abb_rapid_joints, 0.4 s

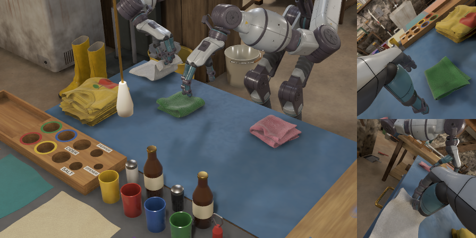R joints 110 34 -64 71 113 -74 -59, 868 -85 888, 1 23 -97, 1 97 23, 2, tips 22 50 151, 30 73 154, 6 72 153. L joints 103 26 -43 75 41 -84 24, 984 178 918, 0 1 -100, -100 8 0, 110, tips 21 7 153, 30 -123 155, 6 -123 154. Torso joints 293. Base. Camera 2213 1158 1805, -63 -55 -55, -65 76 -3
T_ROB_R: MoveAbsJ [109.6,33.8,-63.5,70.9,113.5,-73.8,-59.1], vmax, fine, tool0;
T_ROB_R: g_MoveTo 1.8;
T_ROB_R: Set_thumb [21.7,49.9,151.0];
T_ROB_R: Set_index [29.6,72.6,153.7];
T_ROB_R: Set_middle [6.0,71.7,153.4];
T_ROB_L: MoveAbsJ [103.4,25.7,-43.1,74.6,41.0,-83.7,24.5], vmax, fine, tool0;
T_ROB_L: g_MoveTo 110.3;
T_ROB_L: Set_thumb [21.1,7.5,153.0];
T_ROB_L: Set_index [30.0,-123.2,154.7];
T_ROB_L: Set_middle [5.9,-123.3,154.4];
Set_torso [292.5];
Set_base [0.0,0.0,0.0];

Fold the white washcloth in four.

T_ROB_R: MoveAbsJ [106.5,37.2,-59.2,69.9,119.5,-74.7,-64.8], vmax, fine, tool0;
T_ROB_R: g_MoveTo 0.0;
T_ROB_R: Set_thumb [24.1,69.1,143.2];
T_ROB_R: Set_index [29.0,58.4,148.5];
T_ROB_R: Set_middle [5.8,65.6,150.7];
T_ROB_L: MoveAbsJ [103.5,25.7,-43.1,74.6,41.0,-83.8,24.5], vmax, fine, tool0;
T_ROB_L: Set_thumb [21.8,6.9,153.7];
T_ROB_L: Set_index [29.9,-122.4,154.7];
T_ROB_L: Set_middle [5.9,-123.0,154.3];
Set_torso [291.5];
Set_base [0.1,0.0,0.0];
